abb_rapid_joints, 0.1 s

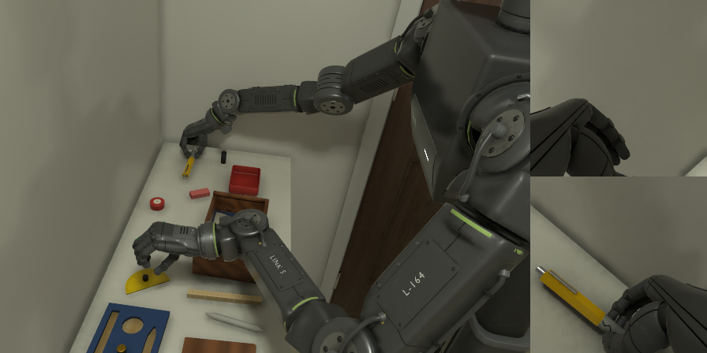R joints 32 33 -17 38 65 -36 -37, 590 -435 799, 5 5 -100, 100 7 5, 10, tips 13 28 104, 20 50 105, 6 50 105, -8 34 52, -18 34 47. L joints 23 22 -62 93 -48 -69 82, 552 92 914, 62 22 -75, -76 -5 -64, 20, tips 15 0 104, 17 -32 94, 4 -34 92, -9 -32 89, -18 -35 82. Torso joints 838. Base. Camera 338 636 1516, 3 -82 -57, -99 -12 12
T_ROB_R: MoveAbsJ [31.9,32.6,-16.9,38.3,65.4,-36.2,-36.5], vmax, fine, tool0;
T_ROB_R: g_MoveTo 9.9;
T_ROB_R: Set_thumb [13.1,27.7,103.8];
T_ROB_R: Set_index [20.1,50.4,104.8];
T_ROB_R: Set_middle [6.0,49.9,104.8];
T_ROB_R: Set_ring [-8.2,33.7,51.6];
T_ROB_R: Set_little [-17.6,34.0,46.9];
T_ROB_L: MoveAbsJ [22.9,21.6,-62.3,93.4,-48.2,-69.2,81.5], vmax, fine, tool0;
T_ROB_L: g_MoveTo 20.2;
T_ROB_L: Set_thumb [14.7,0.2,104.3];
T_ROB_L: Set_index [16.8,-31.7,93.8];
T_ROB_L: Set_middle [4.0,-33.5,92.2];
T_ROB_L: Set_ring [-8.6,-32.3,89.2];
T_ROB_L: Set_little [-17.6,-35.1,82.3];
Set_torso [838.4];
Set_base [0.0,0.0,0.0];

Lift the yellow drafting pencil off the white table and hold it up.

T_ROB_R: MoveAbsJ [25.1,37.9,-17.3,56.4,58.9,-40.6,-20.9], vmax, fine, tool0;
T_ROB_R: g_MoveTo 0.0;
T_ROB_R: Set_thumb [14.1,43.0,98.7];
T_ROB_R: Set_index [18.9,42.7,102.6];
T_ROB_R: Set_middle [5.2,42.1,101.1];
T_ROB_R: Set_ring [-8.2,33.6,50.3];
T_ROB_R: Set_little [-17.6,33.6,45.4];
T_ROB_L: MoveAbsJ [22.9,21.6,-62.3,93.5,-48.2,-69.2,81.5], vmax, fine, tool0;
T_ROB_L: g_MoveTo 20.3;
T_ROB_L: Set_thumb [14.6,0.3,104.3];
T_ROB_L: Set_index [16.8,-31.6,93.7];
T_ROB_L: Set_ring [-8.4,-32.7,89.8];
T_ROB_L: Set_little [-17.6,-35.9,83.0];
Set_base [0.0,0.1,0.0];
